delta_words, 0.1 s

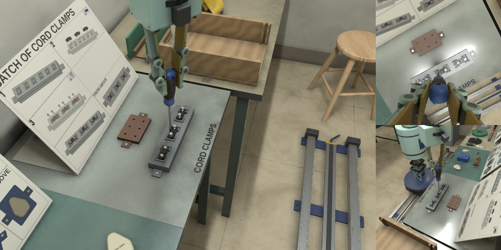R -42 506 640, 0 100 0, 80 0 60, 32. Camera 726, 0 71 70, 100 0 0

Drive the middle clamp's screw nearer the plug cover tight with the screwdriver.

R right 1 up 1 away 1 ccw 20 close 32
